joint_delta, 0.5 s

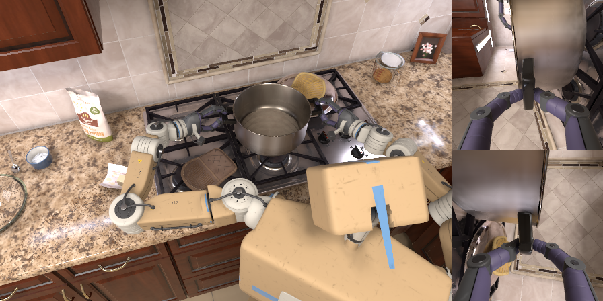R joints 78 -6 -68 69 -22 -11 70, 507 237 210, 38 91 -15, 6 14 99, 8, tips 0 -12 145, 0 12 146. L joints 101 130 -90 115 -24 43 79, 316 503 212, 86 -49 -16, -14 7 -99, 8, tips 0 13 145, 0 -12 145. Torso joints 473. Camera -375 73 1061, 52 32 -79, 49 -87 -3

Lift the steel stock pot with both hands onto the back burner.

R506477464553518470531492t500530481i500459473 L503397483357526427505492t500470481i500540471
